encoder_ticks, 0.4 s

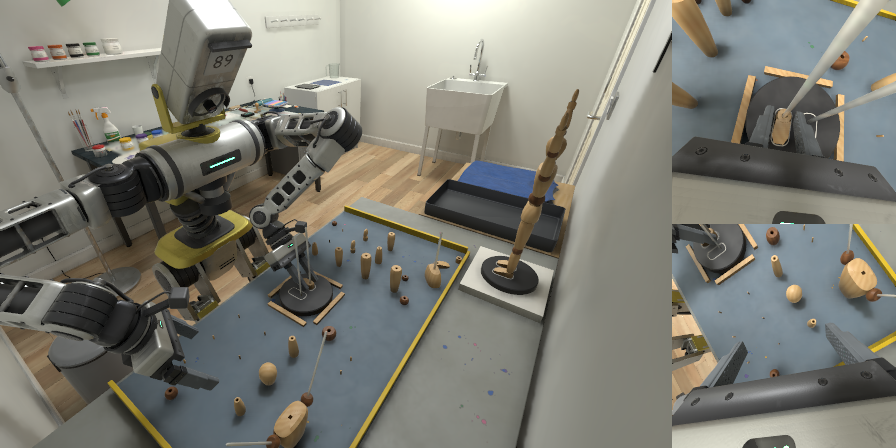R joints 83 88 -84 114 -69 68 -48, 383 -311 142, 17 47 -87, 94 -34 0, 110. L joints 106 -4 -131 129 -136 79 146, 351 17 43, 67 -1 -75, -2 -100 0, 28. Torso joints 396. Base. Camera 785 -452 643, -49 67 -55, 81 58 -2
2989,3048,1095,3349,1264,2822,1502,110,3253,2004,553,3510,502,2951,3704,28,396,0,0,2048

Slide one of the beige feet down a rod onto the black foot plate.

2989,3048,1095,3349,1264,2822,1502,110,3271,2005,580,3544,525,2972,3707,28,396,0,0,2048
